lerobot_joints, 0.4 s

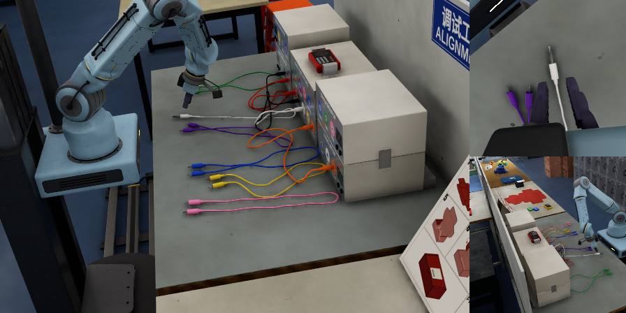R joints 24 44 54 130 -39 49 -123, 351 142 58, -38 13 -91, 34 94 0, 24. Torso joints 486. Base. Camera 380 -1637 889, 5 86 -51, 99 -13 -11
{"j1.pos": 23.7, "j2.pos": 44.1, "j3.pos": 54.4, "j4.pos": 130.1, "j5.pos": -39.4, "j6.pos": 49.2, "j7.pos": -122.7, "grip.pos": 34, "t1.pos": 485.5, "forward.pos": 0.0, "left.pos": 0.0, "turn_left.pos": 0.0}

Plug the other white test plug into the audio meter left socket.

{"j1.pos": 20.0, "j2.pos": 47.8, "j3.pos": 49.7, "j4.pos": 131.5, "j5.pos": -41.7, "j6.pos": 42.1, "j7.pos": -117.8, "grip.pos": 34, "t1.pos": 485.5, "forward.pos": 0.0, "left.pos": 0.1, "turn_left.pos": 0.0}
